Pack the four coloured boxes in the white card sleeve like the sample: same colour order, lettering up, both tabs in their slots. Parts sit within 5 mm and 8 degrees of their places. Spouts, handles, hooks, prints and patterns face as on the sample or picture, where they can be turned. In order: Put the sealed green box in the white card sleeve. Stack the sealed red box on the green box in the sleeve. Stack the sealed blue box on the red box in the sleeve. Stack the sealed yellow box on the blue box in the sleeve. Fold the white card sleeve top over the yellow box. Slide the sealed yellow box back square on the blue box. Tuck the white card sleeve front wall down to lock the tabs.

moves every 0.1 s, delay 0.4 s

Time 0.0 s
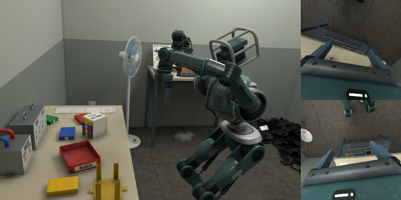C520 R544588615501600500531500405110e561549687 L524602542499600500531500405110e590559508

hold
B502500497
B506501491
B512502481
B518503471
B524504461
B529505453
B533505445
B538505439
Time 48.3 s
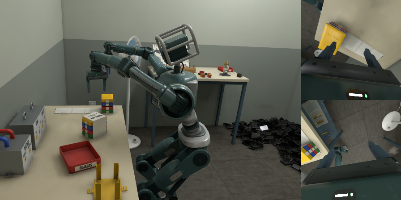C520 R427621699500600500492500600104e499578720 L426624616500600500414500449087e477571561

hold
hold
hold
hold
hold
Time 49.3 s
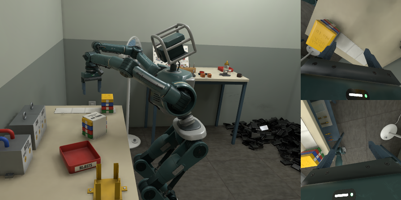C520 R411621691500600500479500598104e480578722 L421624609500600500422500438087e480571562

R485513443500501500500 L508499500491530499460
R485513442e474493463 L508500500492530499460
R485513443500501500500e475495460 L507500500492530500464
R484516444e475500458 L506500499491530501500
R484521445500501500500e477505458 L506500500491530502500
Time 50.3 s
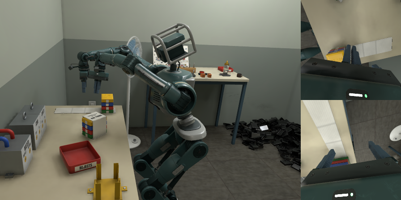C520 R400634642501600500481500598104e458574690 L428624609489596473404497529000e483567566

R497519491 L506501503495529507500
R499510499 L506501504496530507500
L506501505497530507500
R500501500 L506502505498529508500
R500500500 L506502506499529509500e506493478
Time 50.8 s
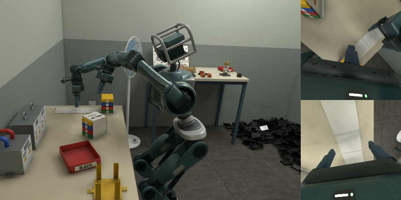C520 R396651620500600500482500598104e450583671 L431624610465590473435497576000e486561560

L506502506499529509500e506495476
L507502507500530509500e504498474
L508503507502530508500e502502471
L509503507503530508500
L509503507504529508500
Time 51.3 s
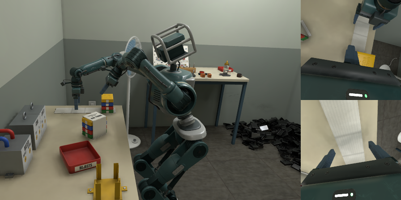C520 R396653620500600500482500598104e450585671 L434625613442581494485497599000e490556549

L510503508504529507500
L511503508505530507500
L511503508506530507500e499518469
L512503507507529506500e502514474
L512503507507528506500e503508484
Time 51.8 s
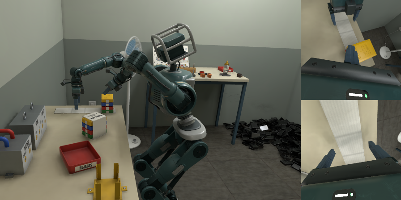C520 R396653620500600500482500598104e450585671 L438626617436570530540497591000e491558533

L510502505505523505500e505498494
L507501503504516503500
L504500502502509502500
hold
L500500501500501500500
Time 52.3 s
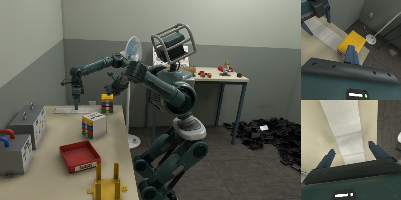C520 R396653620500600500482500598104e450585671 L444628621455558568582499557000e492566519

hold
hold
hold
R501508499 L499504501
R502516499 L498508502
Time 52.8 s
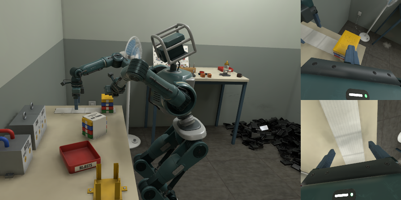C520 R396653620500600500482500598104e450585671 L446628622464554576590500543000e493563520

R502520499 L498510501
R501517500500499500500 L499509501
R500511500 L500509501
R500504500500500500482 L500508501
L500507499
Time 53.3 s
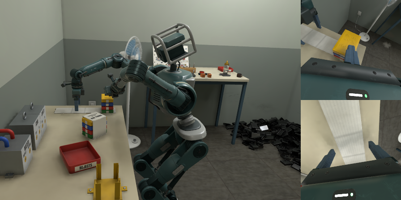C520 R396657620500600500482500598104e450586671 L446630622464555576590500543000e492566520

R500502500
hold
R499502501500500500497
hold
hold
